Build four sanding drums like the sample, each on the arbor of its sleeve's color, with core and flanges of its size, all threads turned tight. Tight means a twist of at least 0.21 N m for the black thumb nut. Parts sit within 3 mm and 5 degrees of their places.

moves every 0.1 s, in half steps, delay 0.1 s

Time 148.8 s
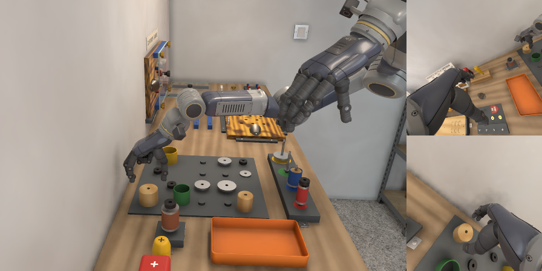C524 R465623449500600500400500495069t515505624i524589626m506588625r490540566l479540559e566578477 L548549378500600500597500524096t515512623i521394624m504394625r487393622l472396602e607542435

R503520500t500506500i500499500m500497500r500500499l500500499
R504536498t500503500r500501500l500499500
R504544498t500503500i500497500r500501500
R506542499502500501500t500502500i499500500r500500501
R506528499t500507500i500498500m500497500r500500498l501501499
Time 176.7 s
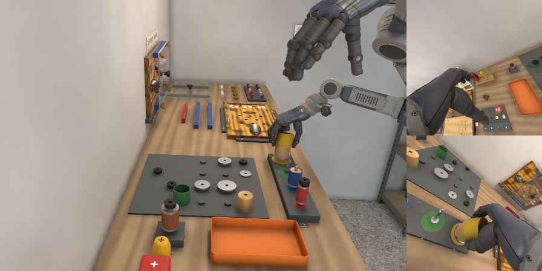C524 R573623511495600506401494513051t514514624i524580625m506580625r490542555l478542551e668586470 L548529378500600500597500524096t515512623i521394624m504394625r487393622l472396602e606521434

hold
hold
R504504498t502506500i500498500m500496500
R504498498t500501500i500501500m500499500
R503496497t500498500i500501500m500501500
Rt500497500i500502500m500502500
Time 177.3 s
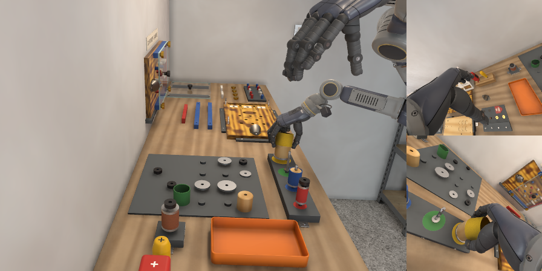C524 R573624511496600506401495513052t513514624i524581625m505581625r490542555l478542551e668586470 L547529378500600500597500524096t515512623i521394624m504394625r487393622l472396602e606521434

Rt500496500i500504500m500504500
R503496500t501492500i500508500m500508500r500499502l500499501
R503494500t501491500i500509500m501509500r500498506l501498505
R503494500m501506500r500499505l500499503
R501488498r500499503l501498505
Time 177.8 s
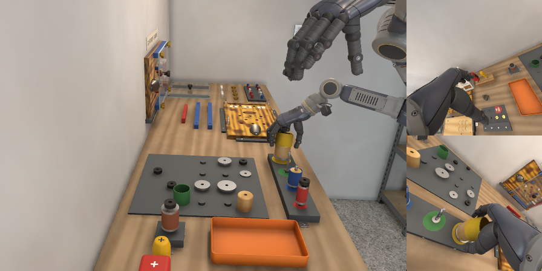C524 R574623511496600505401496513071t514504625i524590625m506590625r490541559l478541554e668586470 L547528378500600500597500524096t515512623i521394624m504394625r487393622l472396602e606521434

R501478498r500500506l500500503
R503466500t501499500
R503458500l501500502
R501456498l501500501
R501458498
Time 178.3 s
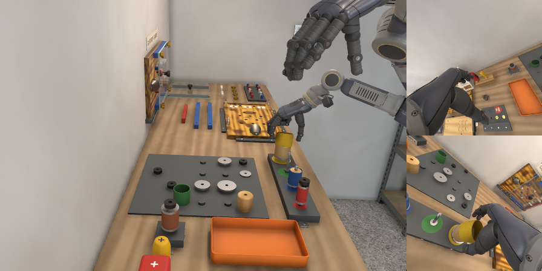C524 R574615511496600505401496513074t515502624i524591625m506591625r490541566l478540558e666587470 L547528378500600500597500524096t515512623i521394624m504394625r487393622l472396602e606521434

R503460500l500499501
R503466500
R501474498
R503484497
hold
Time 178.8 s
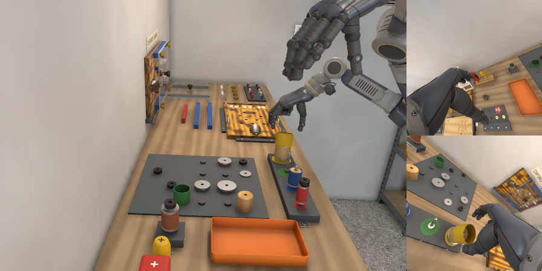C524 R573606511496600505401496513075t515502624i524591625m506591625r490541566l478539559e661590471 L547529378500600500597500524096t515512623i521394624m504394625r487393622l472396602e606521434

R503496500
R503498500
hold
R503500500t500504500i500496500m500496500
R503504503492500501500t500503500i500497500m500498500l501500500
R504508508483500502500t500508500i499495500m500496499r500500498l501501499
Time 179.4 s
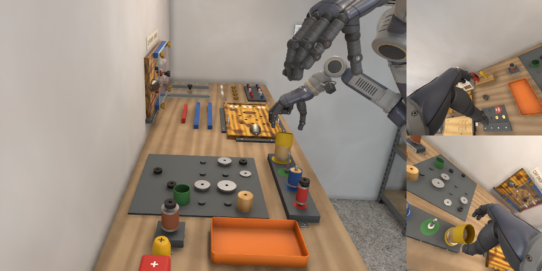C524 R573606511496600505401496513073t515502624i524591625m506591625r490541566l478539559e660590472 L547528378500600500597500524096t515512623i521394624m504394625r487393622l472396602e606521434

R504514514475500503500t500501500i500499500m500499500r500499500l501500501
R505520517469500503500t500505500i500497500m500497500r500500499l501500500
R503522515465498505500t500499500i500501500m500500501r500500501l500500501
R503522513466498503500t500499500
R502524507479500504500m500501500
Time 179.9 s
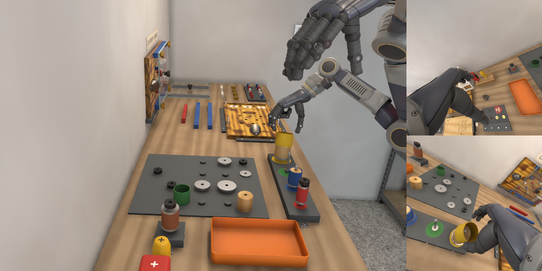C524 R574610513494598480401496513063t515508625i524586625m506587625r490540565l479539559e650593472 L547529378500600500597500524096t515512623i521394624m504394625r487393622l472396602e606521434

R503526500
R503520497
R503512497
R503506497
hold
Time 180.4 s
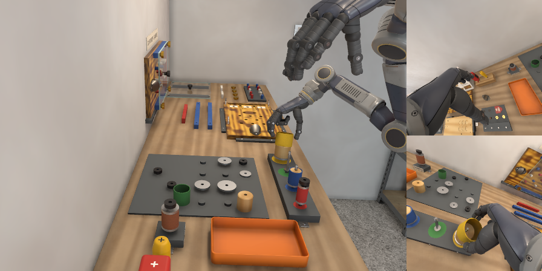C524 R574616514493595471401496513066t515507625i524588625m506588625r490540566l479539560e649594471 L548528378500600500597500524096t515512623i521394624m504394625r487393622l472396602e606521434

R501498498498500499500
hold
R503498500
Rt500504500i500495500m500496500
Rt500506500i500493500m500492500
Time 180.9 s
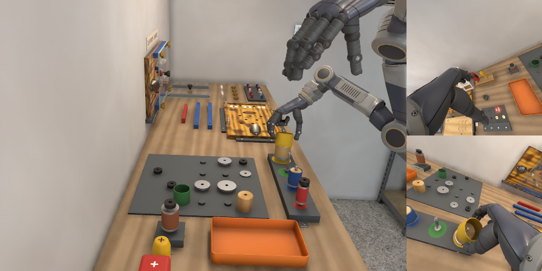C524 R574616514493595471401497513066t515507625i524588625m506588625r490540566l479539560e649594472 L547529378500600500597500524096t515512623i521394624m504394625r487393622l472396602e606521434

R501496498t500505500i500497500m500498500r500500499l500500499
Rt500502500i500497500m500498500r501500500l501500500
R501496498t500504500i500495500m500495500r501500500
R504496498m500495500r500500501l500500501
R504496498t500499500i500500501m500495500
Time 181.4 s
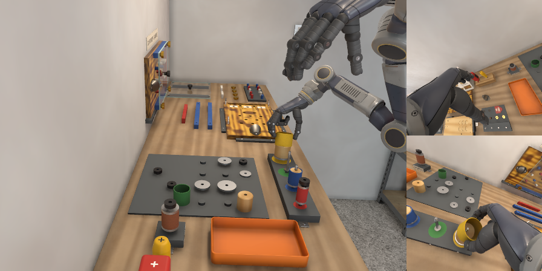C524 R574616514493595471401497513055t515511625i524581625m506582625r491540566l479539559e648594472 L547528378500600500597500524096t515512623i521394624m504394625r487393622l472396602e606521434

Rt500504500i500499500m500500499r499500499l500500499
R501494498502500501500t500509499i500496499m500498499r500500497l500500497
R503488500506500499500t501513499i499494499m500496499l501500497
R504484498510500498500r500500497
R502478491519500495500t501512499i499493500m500494499r500500497l501501498
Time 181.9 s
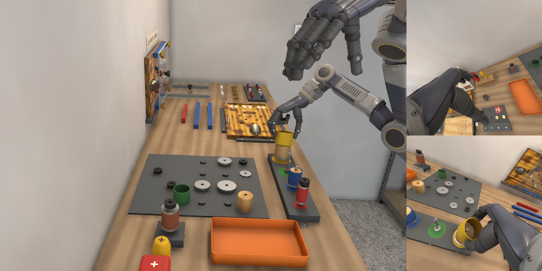C524 R574615514493596472401497513051t515513624i524580625m506580625r490540564l479539557e648594472 L547528378500600500597500524096t515512623i521394624m504394625r487393622l472396602e606521434

R499474486528500494500r500500497l501500498
R498474483529500493500m500494499r500500497l500500498
R500478482526500493500r500500497l500500498
R501484486519500495500
R500490490511500499500r500501497l500501498
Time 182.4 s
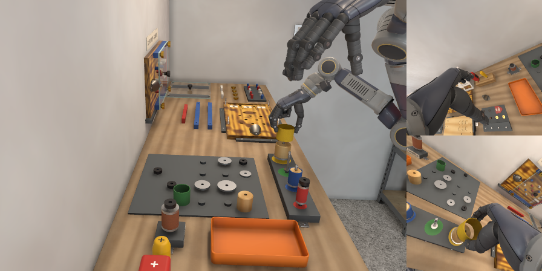C524 R573609511499600495401500513050t515514625i523579626m506579625r490540560l479540554e655592472 L547529378500600500597500524096t515512623i521394624m504394625r487393622l472396602e606521434

hold
R501498498502500501500
Ri500494499r499501499l500501498
hold
R503502500
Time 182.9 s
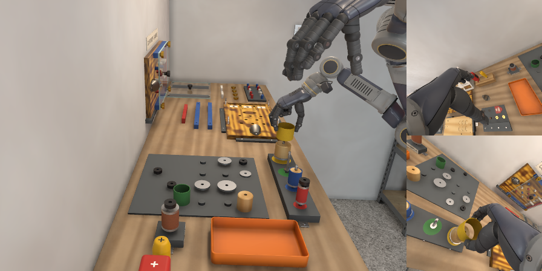C524 R573608511499600500401499513050t515514625i523579626m506579625r490541557l478541552e657591473 L547529378500600500597500524096t515512623i521394624m504394625r487393622l472396602e606521434

R503516500r500502499
R503532500501502498500
R504530498501516498500
R503518497500530500500
R501512498500536500500
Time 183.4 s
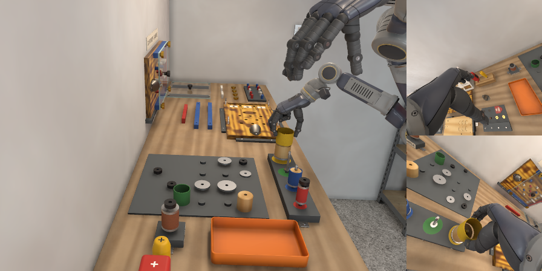C524 R573613511500600500402500518050t515514625i524579625m506579625r490543556l478542551e661590472 L547529378500600500597500524096t515512623i521394624m504394625r487393622l472396602e606521434

R501514498502534501500
R504522498502528501500
R504532498500520500500
R503536503498512499500
R503536503
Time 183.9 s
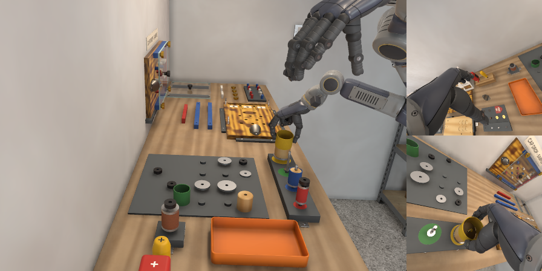C524 R573618510499600501410499544050t515513625i524579625m506578625r490543556l478542551e666587471 L548529378500600500597500524096t515512623i521394624m504394625r487393622l472396602e606521434

R504534501
R504530498
R504522498
hold
Rt502513499i499493500
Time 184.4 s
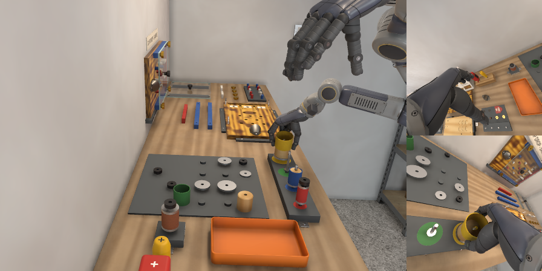C524 R573624511500600500411500546050t515514624i524579625m506578625r490543556l478542551e668586470 L547529378500600500597500524096t515512623i521394624m504394625r487393622l472396602e606521434

hold
Rt501509499i499495500m500497500
R504500498t500503500i500498500m500499500
R504498498t500499500i500501500m500501500
Rt500498500i500502500m500502500
R503496500t500496500i500503500m500503500
Rt500496500i500504500m500504500
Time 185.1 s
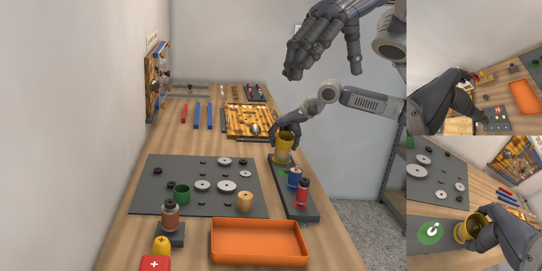C524 R573624511500600500411500546053t515512624i524581626m506580625r490543556l478542551e668586470 L547529378500600500597500524096t515512623i521394624m504394625r487393622l472396602e606521434

R501496498t500490500i500510500m500511500r500498504l500499504
R501496498r500499503l500499503
R501494498r500498507l501498506
R503486500r500499504l500500503
R503478500r500500504l500500503
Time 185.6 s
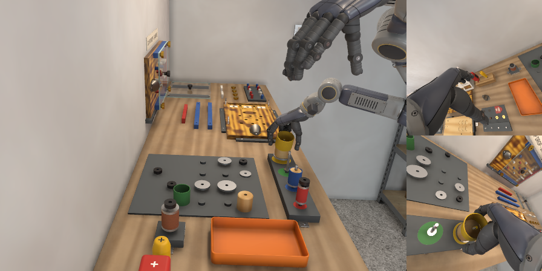C524 R573623511500600500411500546073t514502625i524591626m506591625r490541561l478540555e668586470 L547528378500600500597500524096t515512623i521394624m504394625r487393622l472396602e606521434

R503466500r500500502l500500502
R503458500r500500502
R504454498
R503456497r500500502l501500501
R501460498r500499501
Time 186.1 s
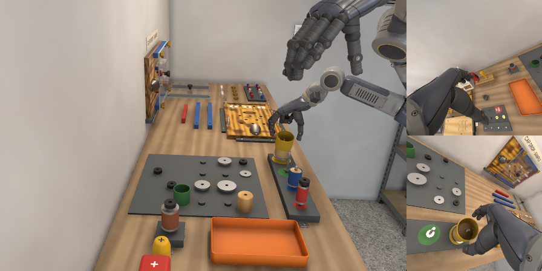C524 R574613511500600500411500546074t514501624i524591626m506591625r490541565l478540558e665588471 L547528378500600500597500524096t515512623i521394624m504394625r487393622l472396602e606521434

R503464500r500499501
R503474500l500499501
R503484500
hold
R501496498
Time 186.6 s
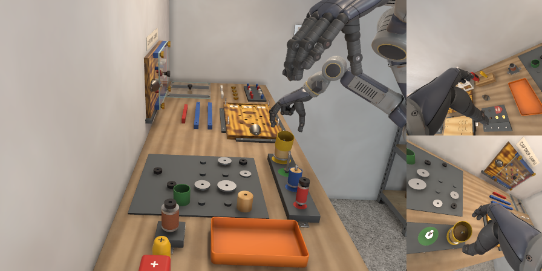C524 R574606511500600500411500546074t514501624i524591626m506591625r490540566l479539560e660590472 L547529378500600500597500524096t515512623i521394624m504394625r487393622l472396602e606521434

hold
hold
R502504494508500499500t501504500i500497500m500497500
R500510490517500498500t501503500i499499500m500498500
R501516486524500499500t501508500i499497500m500496500r500501498l500501498
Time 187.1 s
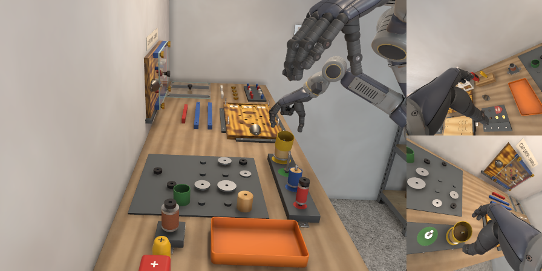C524 R573607510501600504411499546071t515503624i524589626m506590625r490540566l478539560e661590472 L547529378500600500597500524096t515512623i521394624m504394625r487393622l472396602e606521434

R501520483531500500500t500501500i500501500m500499500r500501500l501500500
R501522483534500499500t500505500i500498500m500497500r500500499l501500500
R501524486531500500500t500499500i500499500m500500501r500500501
R501526493518500500500m500500501
R500526497m500501500r500500501
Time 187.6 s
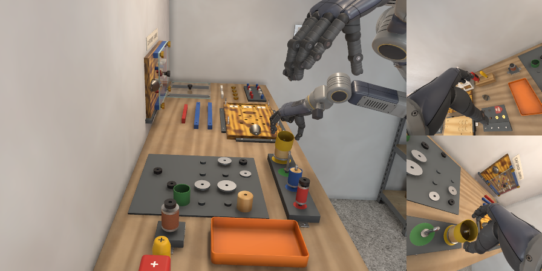C524 R573613507501595531411487544065t515508625i523588626m506587626r490540566l479539559e672585475 L548528378500600500597500524096t515512623i521394624m504394625r487393622l472396602e606521434

R502520501503500500500
R503512503
R504506501
hold
hold
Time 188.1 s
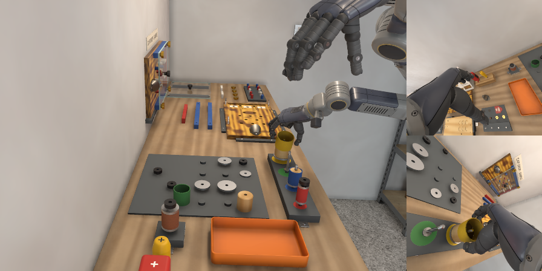C524 R573617508502595532411487544066t515507625i523588626m506588625r490540566l479539559e673584475 L547528378500600500597500524096t515512623i521394624m504394625r487393622l472396602e606521434

hold
Rt500508500i500493500m500492500
R501496498t500510500i500489500m500489500
Rt499500500i500499500m500497500
R503496500t500504500i500500499m500499500r500500499
R503496500t500509499i500499499m500498499r500500497l500500498
R503496500t501513499i500495500m500495499l500500497
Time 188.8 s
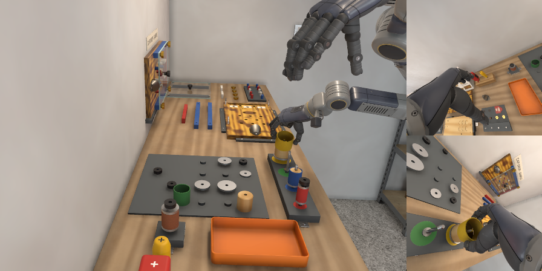C524 R573616508502595532411487544056t515511625i523583626m506582626r490540566l479539559e673584475 L547529378500600500597500524096t515512623i521394624m504394625r487393622l472396602e606521434

R501496498i500495500m500495499r500500497
R501494498t500511499i500493500m500493499r500500497l501501497
R501490498494500501500m500492499r500500497
R503484500489500501500r500500497l501501498
R503476505479500501500t501512499m500494499r500500497l500500498
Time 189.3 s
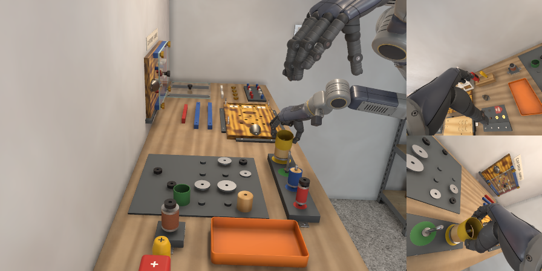C524 R573615508502595531411487544051t515514625i524581625m506580625r490540561l479540555e673584475 L547529378500600500597500524096t515512623i521394624m504394625r487393622l472396602e606521434

R504472511470500502500
R504474514467500502500r500501497l500500498
R504478514470500502500
R502484510480500502500
R502490507486500501500r499501499l500501499
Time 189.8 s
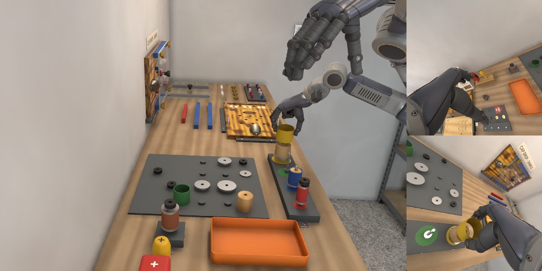C524 R573609510501600506411498546050t515515625i524580625m506580625r491541557l479540552e665588473 L547528378500600500597500524096t515512623i521394624m504394625r487393622l472396602e606521434

hold
hold
Rr500502499l500501500
hold
R504500498502500501500
R507508495509500505500
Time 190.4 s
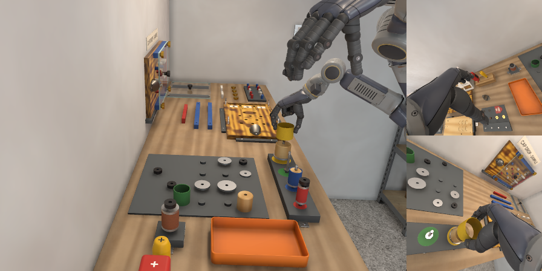C524 R573608511500600500411500546050t515515625i524580625m506580625r490543556l478542551e661590472 L547528378500600500597500524096t515512623i521394624m504394625r487393622l472396602e606521434

R508516491516500505500
R509518489516500505500
R506516489513500506500
R504514493507500504500
R503510497
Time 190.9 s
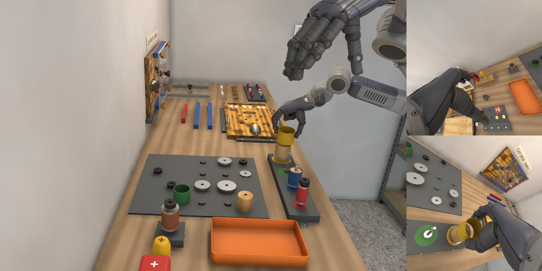C524 R574612509496599511411491546050t515515625i524580625m506580625r490543556l478542551e672584471 L548528378500600500597500524096t515512623i521394624m504394625r487393622l472396602e606521434

R502506501502500501500
R502506501
R502504501
R502502501
R502500501
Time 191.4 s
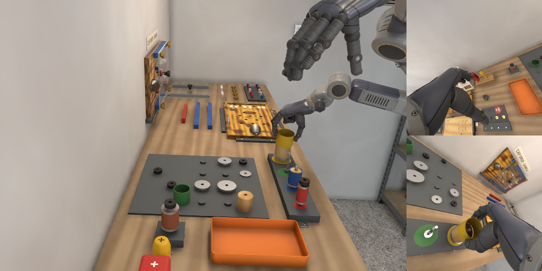C524 R574614509495599513411490545050t515515625i524580625m506580625r490543556l478542551e674583471 L547529378500600500597500524096t515512623i521394624m504394625r487393622l472396602e606521434

R502500501
R502502504496500499500
R502502504491500498500
R500502503491500498500
R500504503493500496500
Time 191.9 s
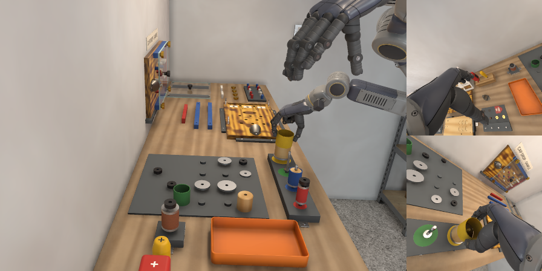C524 R574615510496599510411492546050t515515625i524580625m506580625r490543556l478542551e672584471 L547529378500600500597500524096t515512623i521394624m504394625r487393622l472396602e606521434

R502506501493500496500
R503506500493500499500
R503506500496500499500
R503506500497500497500
R503504500
